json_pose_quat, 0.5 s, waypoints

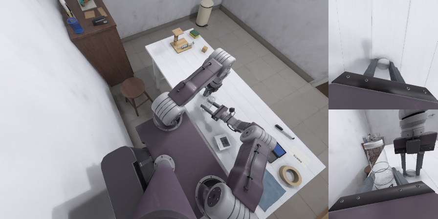R 401 203 76, -21 94 -26, 98 22 0, 59. L 501 280 16, 0 0 -100, 99 -17 0, 40. Camera -31 51 826, 17 32 -93, 88 -48 0
{"right": {"position": [0.401, 0.203, 0.076], "rotation": [0.474, -0.496, -0.620, -0.380], "gripper": 0.059}, "left": {"position": [0.501, 0.280, 0.016], "rotation": [0.001, 0.764, 0.645, -0.001], "gripper": 0.040}}

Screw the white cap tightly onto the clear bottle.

{"right": {"position": [0.402, 0.203, 0.075], "gripper": 0.049}, "left": {"position": [0.490, 0.268, 0.132], "rotation": [0.001, 0.605, 0.796, 0.000], "gripper": 0.030}}
